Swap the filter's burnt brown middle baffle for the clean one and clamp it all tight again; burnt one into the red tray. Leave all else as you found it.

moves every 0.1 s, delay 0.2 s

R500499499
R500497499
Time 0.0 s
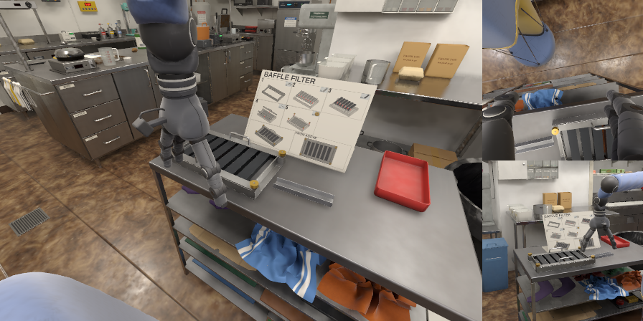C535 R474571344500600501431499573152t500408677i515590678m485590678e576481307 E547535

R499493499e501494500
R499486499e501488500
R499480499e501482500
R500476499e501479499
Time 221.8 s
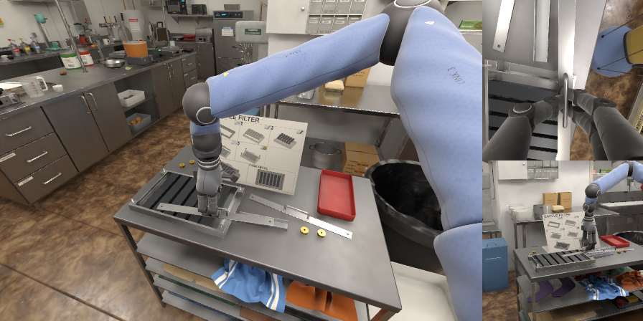C535 R480630372499600501480500402000t500497674i515506677m485506676e582508375 E491535

R548498486499496499500e548503485
R548498486500496499500e550504483
R548498486500496499500e550504480
R548498486499495500500e551504476
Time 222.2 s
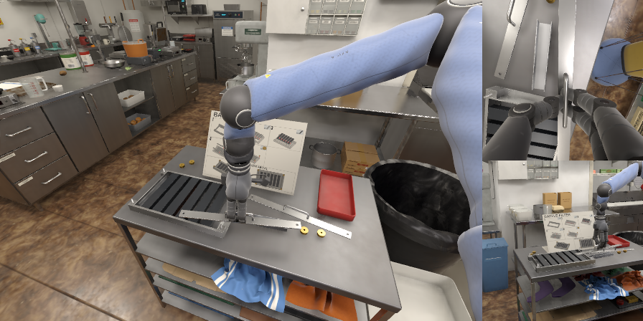C535 R503630366499600500486500401000t500497674i515506677m485506676e607508367 E491535

R547498486499495500500
R544501487500496499500
R537507489500497499500
R530514492500498499500
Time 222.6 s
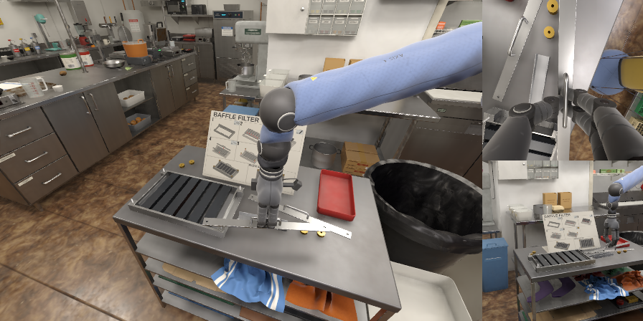C535 R523630361499600500493500400000t500497674i515506677m485506676e628511357 E491535

R521520493499498499500e521518492
R514523495e512517497
R506524497e506517502
R503524498e503518504
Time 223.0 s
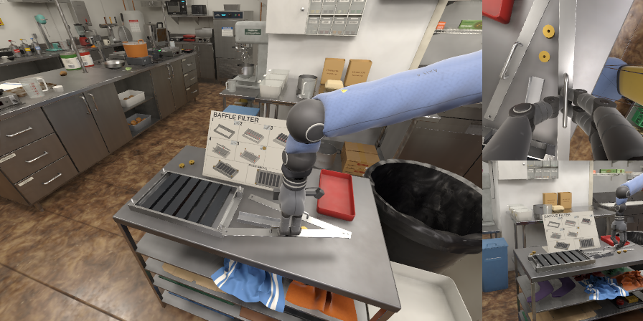C535 R534637358499600500496500400000t500497674i515506677m485506676e636516354 E491535

R501521499501500500500e500517504
R500517499e500514503
R499510498e502509501
R499505498
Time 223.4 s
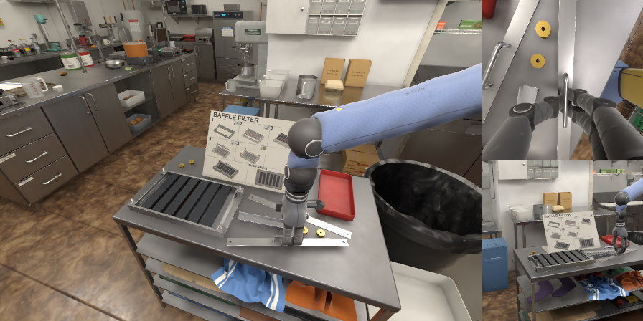C535 R536648358500600500497500400000t500497674i515506677m485506676e636524356 E491535

hold
hold
hold
R499499499t500506497i500493497m500495498
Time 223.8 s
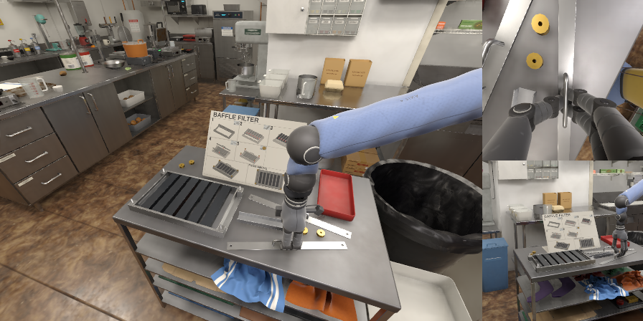C535 R536651357500600500497500400000t500497674i515506677m485506676e636525357 E491535

Rt500495502i500502501m500503501
R499498499t500486502i500511501m500512502
Rt500481501i500517501m500516501
Rt500484501m500513501
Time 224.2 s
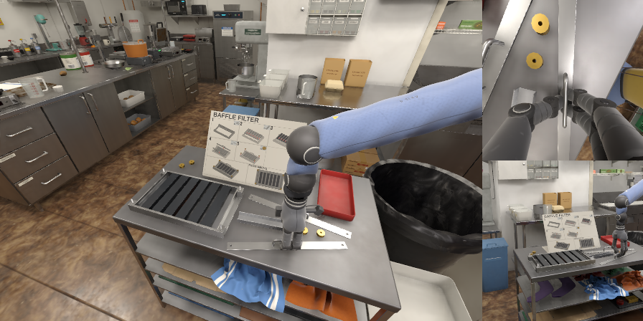C535 R536651357500600500497500400000t500494675i515506677m485508677e636525357 E491535

hold
hold
hold
hold
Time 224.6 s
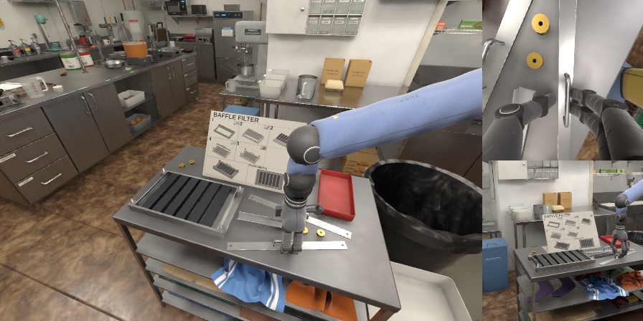C535 R536651357500600500497500400022t500477676i515521678m485522678e636525357 E491535

hold
hold
R499498499
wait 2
R499494499
R499487499
R499481499
R499477499
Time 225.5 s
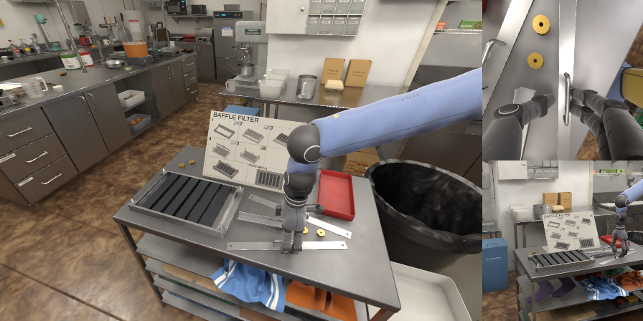C535 R536649357500600500497500400024t500476676i515523678m485522678e636524356 E491535

R496476501500498500500e502485493
R489477506500495500500
R477483513500491499500
R465492521500485499500
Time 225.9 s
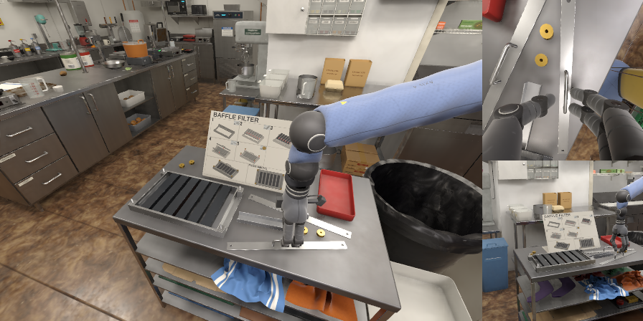C535 R535640359499600500500500400024t500476676i515523678m485522678e635517354 E491535

R457498527500481500500
R455499529500480500500e459496523
R455499529500480501500e456496521
R454499529501479501500e458496519
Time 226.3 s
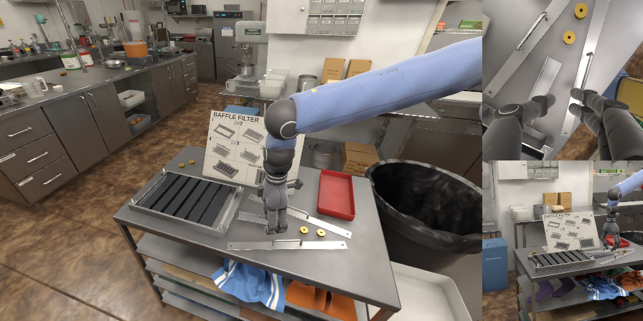C535 R519638369500600499524499403024t500476676i515523678m485522678e619514364 E491535

R454499528501479501500
R454498528501480501500
R454498529501480501500
R454499529501479501500e455499513
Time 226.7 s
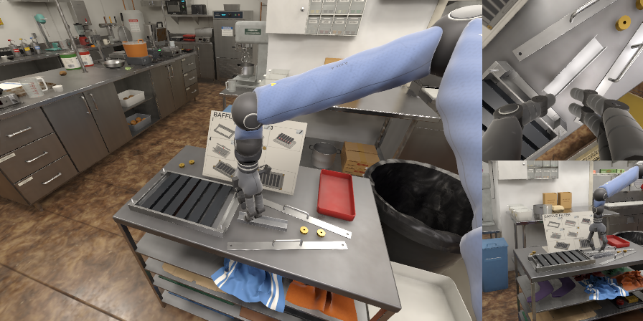C535 R500638381500600499552499415024t500476676i515523678m485522678e600512372 E491535

R453499529501479501500e453497511
R453499529501480501500
R454499530502480501500
R454499529502479501500
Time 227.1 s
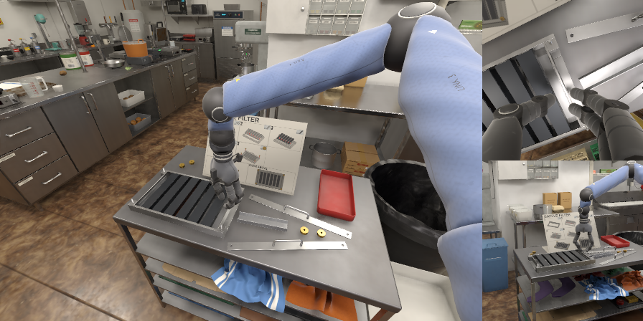C535 R481638394500600499575499434024t500476676i515523678m485522678e580511377 E491535

R455498528501480500500
R459498525501482500500
R467499520502486501500
R478500514502490501500
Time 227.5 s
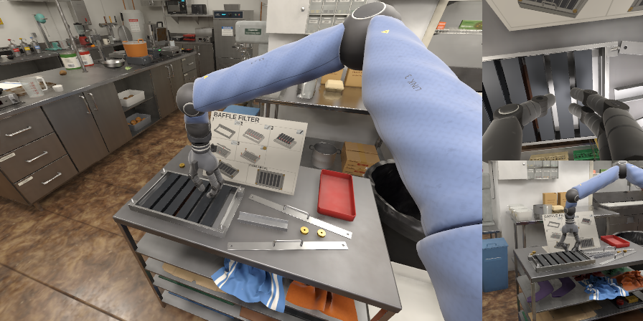C535 R465638404501600499589499455024t500476676i515523678m485522678e564511378 E491535

R489502507501495501500e486501500
R495503502e493503501
R498502500501499500500
hold
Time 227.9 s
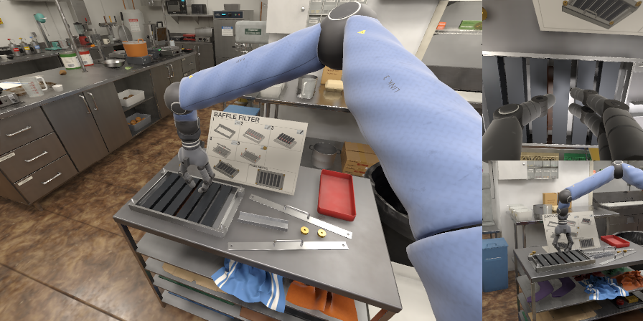C535 R457639410500600499594500466024t500476676i515523678m485522678e553511379 E491535

hold
hold
hold
hold
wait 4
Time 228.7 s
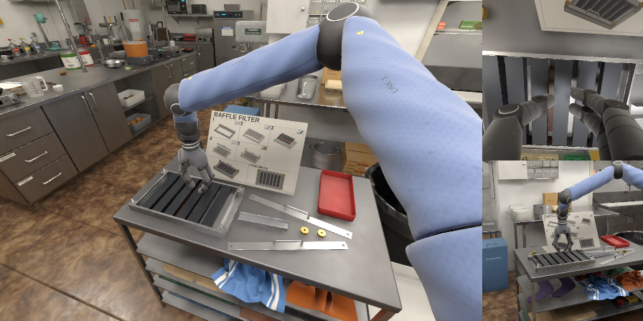C535 R457640410500600500594500467024t500476676i515523678m485522678e553511379 E491535

R499500499
hold
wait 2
R498500493
R497502487
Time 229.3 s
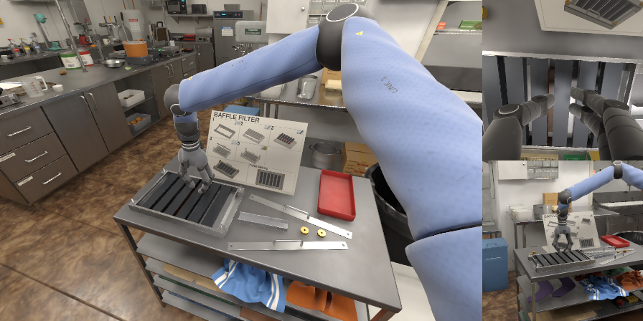C535 R457640410500600500594500467024t500476676i515523678m485522678e553511379 E491535

R495505481
R494507480
R496507485
R498507492
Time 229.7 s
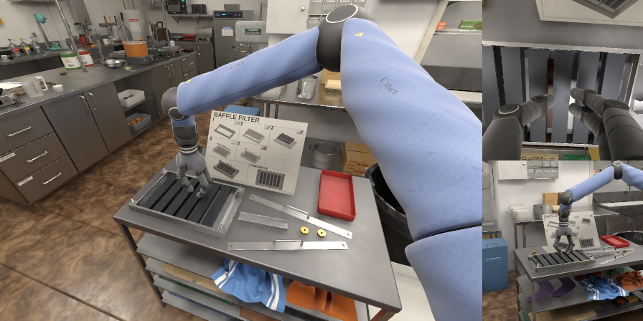C535 R455642404500600500594500467024t500476676i515523678m485522678e552513379 E491535

R499505497
R499503499
hold
R500500499
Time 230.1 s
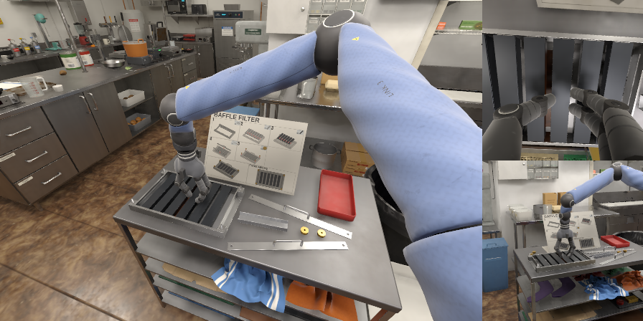C535 R454644402500600500594500467024t500476676i515523678m485522678e552514380 E491535

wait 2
Rt500504500i500496500m500495500
hold
Ri500496500m500501500
Rt500505500i500502500m500502500
hold
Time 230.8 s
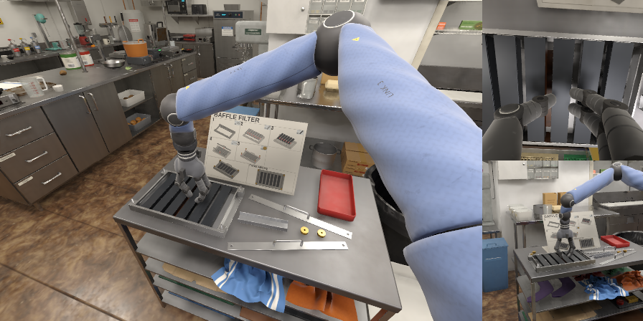C535 R454644402500600500594500467020t500478677i515520678m485520678e552514380 E491535

Rt500505500
Rt500505500
hold
Rt500501500m500499500
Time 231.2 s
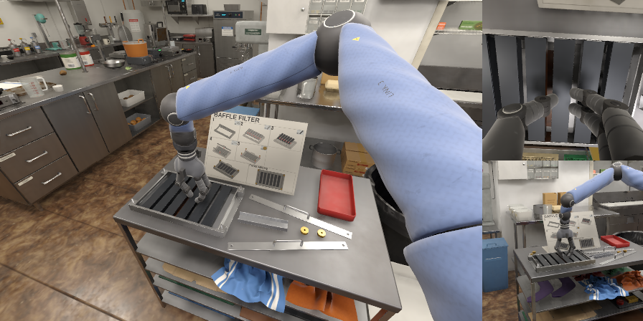C535 R454644403500600500594501467018t500482676i515522678m485522678e552514380 E491535

Rt500504498i500496499m500495499
Rt500509496i500492498m500492497
Rt500513495i500490497m500490497
Rt500513495m500491497
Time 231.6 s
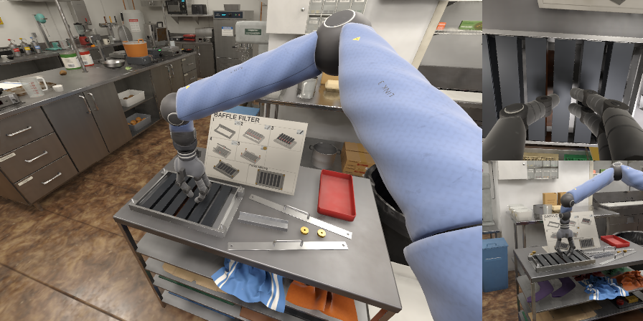C535 R454644403499600500594501467015t500483676i515521678m485520678e552514380 E491535

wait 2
R501497499
R500493499
R500487498
R500483498
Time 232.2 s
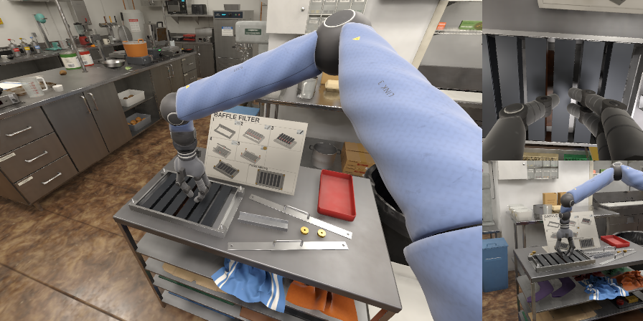C535 R454644402500600500594500467014t500483676i515519677m485519677e552514379 E491535

R502482498
R504484498
R509488496
R516492494499500500500
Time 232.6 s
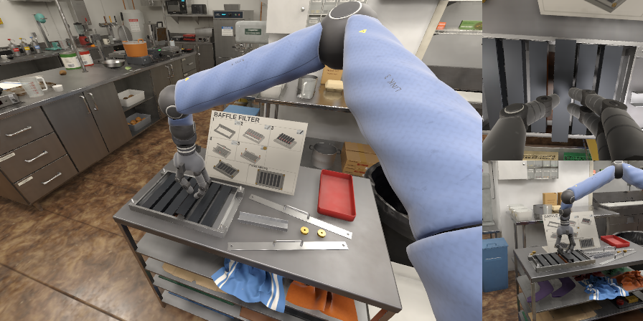C535 R455637402500600500594500467013t500483676i515520677m485520678e554510378 E491535

R524496491e524496498
R529498490
R528500490
R523502492
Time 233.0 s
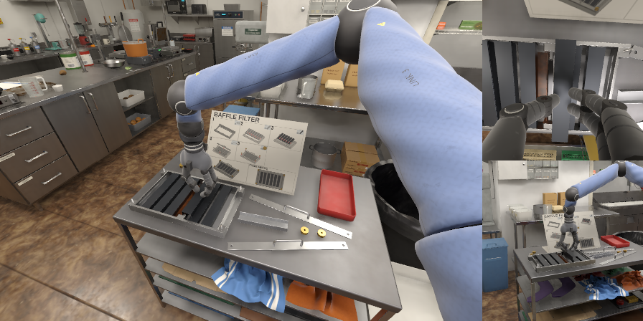C535 R465635399500600500594500467013t500484676i515520677m485520678e563507377 E491535

R515506495
R508509496
R503508498
R500505499
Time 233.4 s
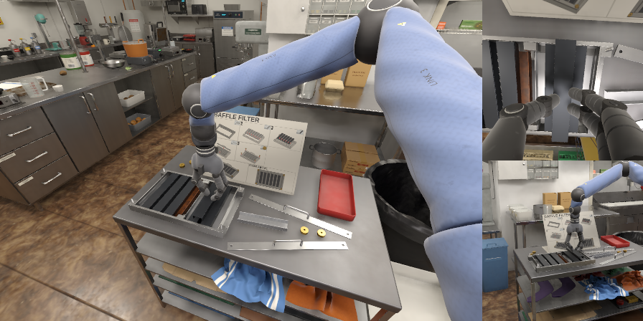C535 R472638397500600500594500467013t500484676i515520677m485520678e570509377 E491535

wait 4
Rt500510495i500493497m500492497
Rt500503498i500497499m500496499
Rt500495500i500501500m500501500
Rt500493501i500503501m500503501
Rt500492501m500504500
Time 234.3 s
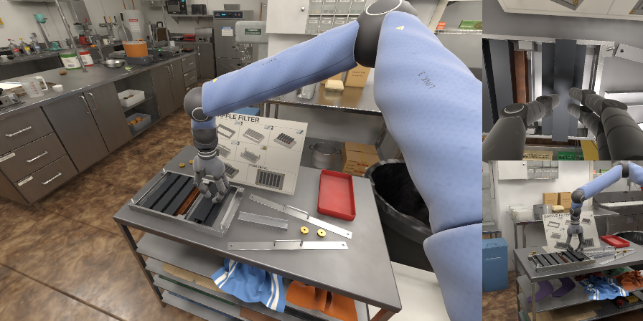C535 R472639397500600500594500467014t500483676i515520677m485520678e570509377 E491535

Rt500493501
Rm500502500
Rt500499500
Rt500501500m500499500
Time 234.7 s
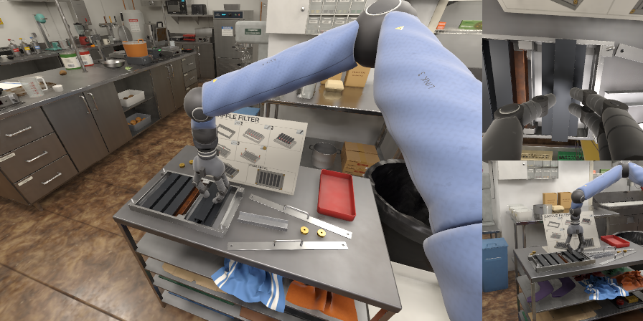C535 R472639397500600500594500467025t500475677i515522678m485523678e570509377 E491535

Rt500502500m500499500
R498496499
R496491500
R488490505
R476494512
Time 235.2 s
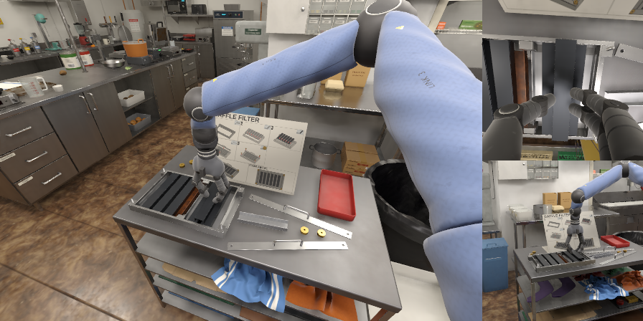C535 R472638397500600500594500467024t500476677i515522678m485522678e570509377 E491535

R464498519
R457499523e455505503
R455498524501500500500
R458498522
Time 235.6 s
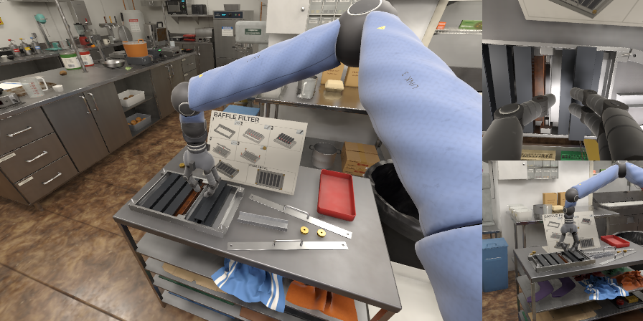C535 R459637405500600499594500467024t500476677i515522678m485522678e556510378 E491535

R467500517
R479504511
R489506505
R496506502
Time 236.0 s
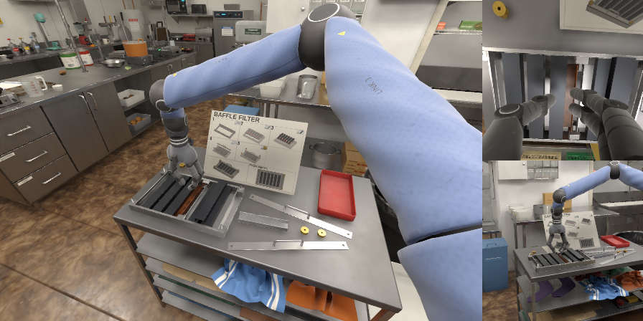C535 R445638412500600499594499467024t500476677i515522678m485522678e542512378 E491535

R498503499
hold
hold
hold
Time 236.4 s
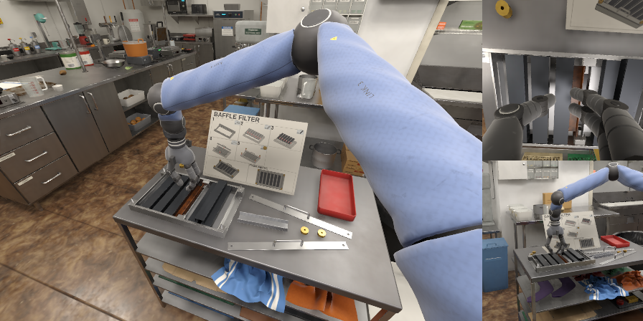C535 R444640413500600500594500467024t500476677i515522678m485522678e540514378 E491535

hold
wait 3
R499501494
R498503488
R497505483
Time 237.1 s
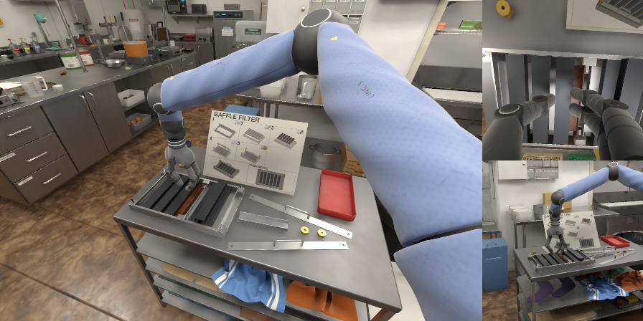C535 R444640412500600500594500467024t500476677i515522678m485522678e541514379 E491535

R497506482
R498507486
R499506494
R499505498
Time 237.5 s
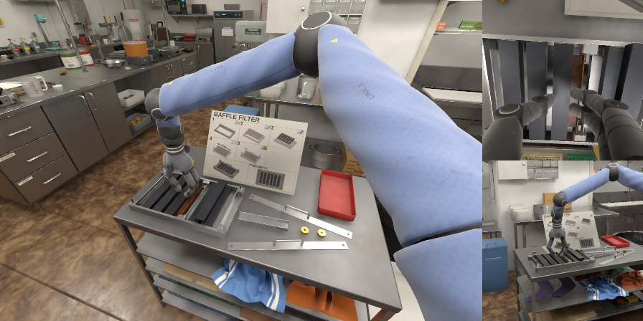C535 R443643406500600500594500467024t500476677i515522678m485522678e541515379 E491535

R499503499
hold
R499501498t500499500
hold
hold
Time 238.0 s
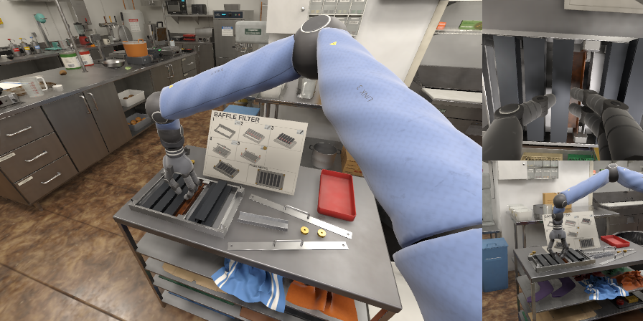C535 R443644406499600500594501467023t500477676i515522678m485522678e541516379 E491535

Rt500503500i500495500m500496500
Rt500504500m500495500
Ri500494500
Rt500504500i500500499m500495500
Rt500504500m500495500
Rt500504501m500495500
